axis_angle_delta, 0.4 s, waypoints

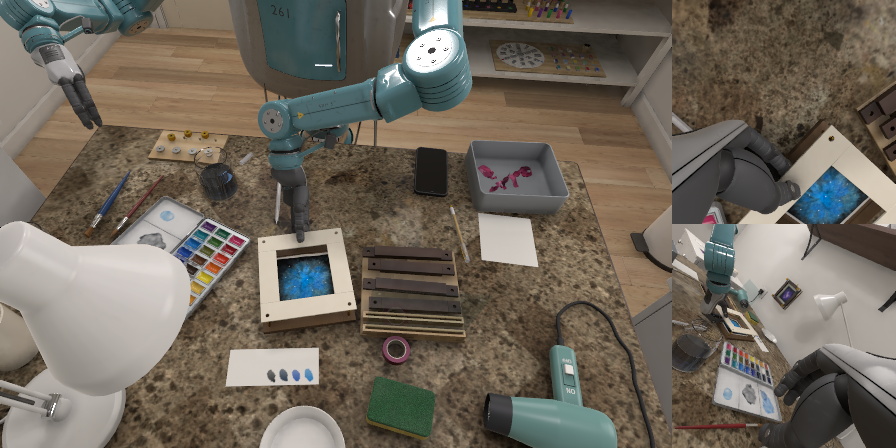R 477 -319 173, 23 26 -94, 61 72 34, 34, tips 15 23 124, 21 71 126, 5 71 125. L 543 129 44, 87 35 -35, 33 12 94, 0, tips 15 -42 124, 22 -54 125, 5 -54 125. Base. Camera 946 327 672, -58 -18 -80, -30 95 0

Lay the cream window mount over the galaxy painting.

right position: 0.1 0.0 0.0; rotation: -0.56 0.50 -0.67 1.0; gripper: 3.4; thumb: -0.1 -0.1 0.1; index: 0.0 0.0 0.0; middle: -0.1 0.0 0.0
left position: 0.2 0.1 -0.2; rotation: -0.35 0.94 -0.01 1.2; thumb: 0.1 -2.0 -0.9; index: -0.2 1.4 -0.7; middle: 0.0 0.8 -0.4
base: 0.0 0.1 0.0
